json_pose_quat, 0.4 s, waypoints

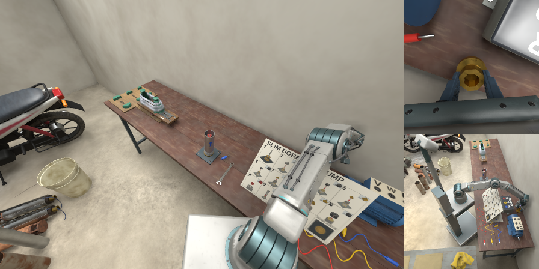R 518 -517 53, 0 0 -100, 14 99 0, 39. Base. Camera 5 154 794, 68 4 -73, 6 -100 0
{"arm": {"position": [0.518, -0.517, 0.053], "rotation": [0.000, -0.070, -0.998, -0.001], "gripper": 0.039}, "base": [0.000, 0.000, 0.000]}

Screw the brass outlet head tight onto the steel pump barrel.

{"arm": {"position": [0.548, -0.439, 0.153], "rotation": [0.000, 0.157, -0.988, 0.000], "gripper": 0.028}}
